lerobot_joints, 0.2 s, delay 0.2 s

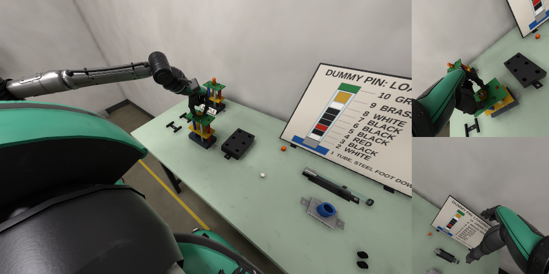R joints 123 25 -78 72 -100 96 -134, 564 -88 1314, 0 0 -100, 100 0 0, 96, tips 15 -12 123, 21 106 124, 4 106 125, -13 107 122, -28 104 102. L joints 70 101 -66 130 73 -53 34, 417 356 1012, 1 -1 -100, -100 5 -1, 13, tips 5 -28 124, 25 -67 125, 7 -45 69, -10 -40 63, -22 -41 56. Torso joints 283. Base. Head 39 43. Camera 101 52 1337, 51 45 -73, 62 -78 -5
{"right_j1.pos": 122.8, "right_j2.pos": 24.7, "right_j3.pos": -77.7, "right_j4.pos": 71.9, "right_j5.pos": -100.4, "right_j6.pos": 95.6, "right_j7.pos": -134.2, "right_grip.pos": 100, "right_thumb_x.pos": 14.9, "right_thumb_y.pos": -12.0, "right_thumb_z.pos": 123.1, "right_index_x.pos": 21.1, "right_index_y.pos": 105.6, "right_index_z.pos": 124.2, "right_middle_x.pos": 3.9, "right_middle_y.pos": 106.3, "right_middle_z.pos": 125.3, "right_ring_x.pos": -12.5, "right_ring_y.pos": 106.7, "right_ring_z.pos": 121.6, "right_little_x.pos": -28.2, "right_little_y.pos": 104.4, "right_little_z.pos": 102.2, "left_j1.pos": 69.6, "left_j2.pos": 101.1, "left_j3.pos": -66.3, "left_j4.pos": 129.7, "left_j5.pos": 73.5, "left_j6.pos": -53.3, "left_j7.pos": 33.7, "left_grip.pos": 13, "left_thumb_x.pos": 4.7, "left_thumb_y.pos": -27.7, "left_thumb_z.pos": 124.1, "left_index_x.pos": 24.6, "left_index_y.pos": -66.5, "left_index_z.pos": 125.1, "left_middle_x.pos": 6.9, "left_middle_y.pos": -44.6, "left_middle_z.pos": 69.0, "left_ring_x.pos": -9.7, "left_ring_y.pos": -40.1, "left_ring_z.pos": 62.9, "left_little_x.pos": -21.7, "left_little_y.pos": -40.9, "left_little_z.pos": 55.6, "t1.pos": 283.1, "forward.pos": 0.0, "left.pos": 0.0, "turn_left.pos": 0.0, "pan.pos": 38.7, "tilt.pos": 43.3}

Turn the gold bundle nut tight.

{"right_j1.pos": 122.8, "right_j2.pos": 24.7, "right_j3.pos": -77.7, "right_j4.pos": 71.9, "right_j5.pos": -100.4, "right_j6.pos": 95.6, "right_j7.pos": -134.2, "right_grip.pos": 100, "right_thumb_x.pos": 14.9, "right_thumb_y.pos": -12.0, "right_thumb_z.pos": 123.1, "right_index_x.pos": 21.1, "right_index_y.pos": 105.6, "right_index_z.pos": 124.3, "right_middle_x.pos": 3.9, "right_middle_y.pos": 106.3, "right_middle_z.pos": 125.3, "right_ring_x.pos": -12.6, "right_ring_y.pos": 106.7, "right_ring_z.pos": 121.6, "right_little_x.pos": -28.2, "right_little_y.pos": 104.3, "right_little_z.pos": 102.2, "left_j1.pos": 69.6, "left_j2.pos": 101.2, "left_j3.pos": -66.3, "left_j4.pos": 129.7, "left_j5.pos": 73.5, "left_j6.pos": -53.3, "left_j7.pos": 33.7, "left_grip.pos": 0, "left_thumb_x.pos": 15.7, "left_thumb_y.pos": -36.4, "left_thumb_z.pos": 122.4, "left_index_x.pos": 16.2, "left_index_y.pos": -57.9, "left_index_z.pos": 123.5, "left_middle_x.pos": 6.9, "left_middle_y.pos": -44.7, "left_middle_z.pos": 68.3, "left_ring_x.pos": -9.8, "left_ring_y.pos": -40.1, "left_ring_z.pos": 63.1, "left_little_x.pos": -21.4, "left_little_y.pos": -41.0, "left_little_z.pos": 55.1, "t1.pos": 283.1, "forward.pos": 0.1, "left.pos": 0.0, "turn_left.pos": 0.0, "pan.pos": 38.6, "tilt.pos": 43.2}
